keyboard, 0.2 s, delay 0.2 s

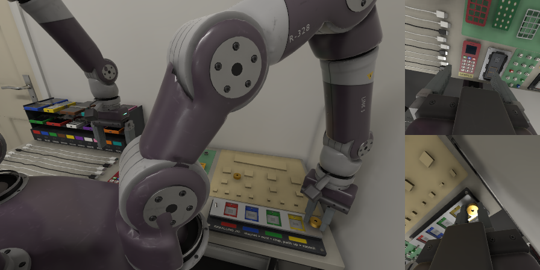R 286 395 336, 0 100 0, 72 0 -69, 25. L -268 295 530, 0 100 0, 98 0 -22, 94. Base. Camera 438, 0 44 90, 100 -1 0

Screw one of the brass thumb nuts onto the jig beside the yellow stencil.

R> e23 x11
